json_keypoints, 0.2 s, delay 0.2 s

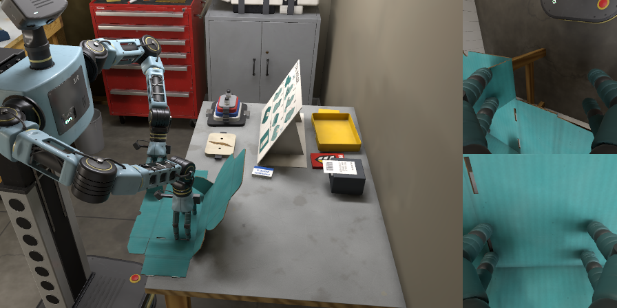R 463 -57 816, 0 0 -100, -10 100 0, 98, tips 18 -57 131, 19 58 131, -19 56 132, -19 -57 131. L 293 142 825, 3 -50 -87, -9 86 -50, 99, tips 19 58 131, 19 -58 131, -19 -56 131, -19 58 131. Base. Camera 824 -1050 1826, -17 80 -58, 98 20 -1
{"right": {"points": [462.4, -56.8, 935.8, 468.3, -115.5, 815.7, 457.1, 2.3, 815.9], "thumb": [18.2, -57.0, 131.3], "index": [18.6, 57.5, 131.5], "middle": [-18.6, 56.4, 131.5], "ring": [-18.6, -57.0, 130.9]}, "left": {"points": [289.1, 201.6, 928.4, 287.5, 192.9, 794.7, 297.7, 90.2, 854.4], "thumb": [18.6, 57.9, 131.1], "index": [18.6, -57.6, 131.2], "middle": [-18.6, -56.4, 131.2], "ring": [-18.6, 58.5, 131.1]}, "base": [0.0, 0.0, 0.000]}

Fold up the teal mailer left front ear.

{"right": {"points": [461.1, -58.6, 929.0, 466.4, -116.8, 808.7, 455.4, 0.7, 809.2], "thumb": [20.2, -57.9, 131.3], "index": [18.6, 56.2, 131.2], "middle": [-18.6, 58.3, 130.5], "ring": [-18.6, -57.8, 131.4]}, "left": {"points": [299.5, 123.9, 940.1, 295.0, 159.7, 810.9, 307.5, 42.3, 833.8], "thumb": [18.6, 57.8, 131.1], "index": [18.6, -59.0, 131.2], "middle": [-18.6, -58.7, 130.8], "ring": [-18.6, 59.2, 130.9]}}
